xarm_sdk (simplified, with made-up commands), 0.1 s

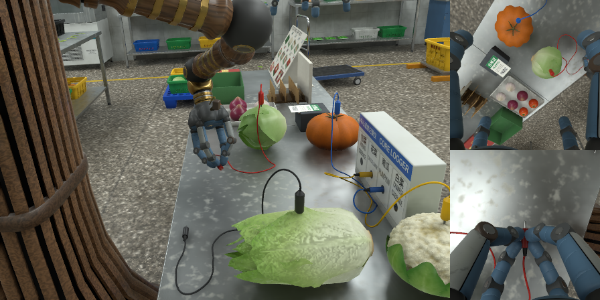R 377 145 63, 21 -49 -85, -89 26 -37, 13, tips 0 -15 176, 13 0 175, 3 17 177, -17 -3 177. L 665 385 456, 0 0 -100, 0 -100 0, 195, tips 0 110 179, 110 0 179, 0 -110 179, -110 0 179. Camera 478 -913 571, -7 91 -41, 100 5 -5
right.set_servo_cartesian([377.3, 144.5, 62.5, -156.2, -22.2, -115.6])
right.set_gripper_position(55)
right.move_thumb(0.0, -14.8, 176.5)
right.move_index(13.2, 0.2, 175.2)
right.move_middle(2.8, 17.4, 176.7)
right.move_ring(-17.2, -3.0, 176.7)
left.set_servo_cartesian([665.0, 385.1, 456.1, 179.9, 0.1, 0.0])
left.set_gripper_position(850)
left.move_thumb(0.0, 109.7, 178.8)
left.move_index(109.8, 0.0, 178.8)
left.move_middle(0.0, -109.7, 178.9)
left.move_ring(-109.8, 0.0, 178.8)

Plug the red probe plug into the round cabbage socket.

right.set_servo_cartesian([378.8, 144.6, 65.2, -156.3, -22.3, -115.4])
right.set_gripper_position(41)
right.move_thumb(0.0, -14.8, 176.7)
right.move_index(13.2, 0.2, 175.6)
right.move_middle(0.2, 14.4, 175.3)
right.move_ring(-13.9, -0.3, 175.2)
left.set_servo_cartesian([664.9, 385.2, 456.2, 179.9, 0.2, 0.0])
